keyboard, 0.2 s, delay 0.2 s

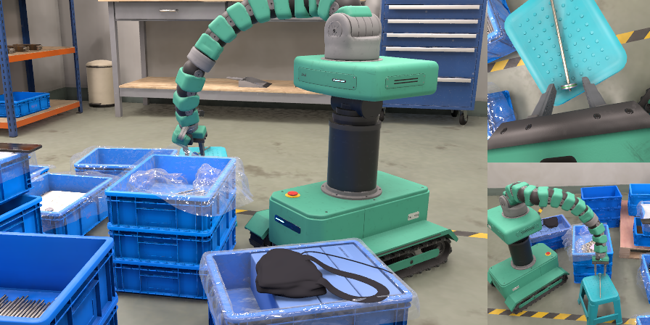R -185 529 1966, 10 91 41, 97 0 -23, 51. Camera 812, 0 28 96, 100 0 0

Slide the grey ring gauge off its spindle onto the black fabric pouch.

> d1 r2 k2 x51
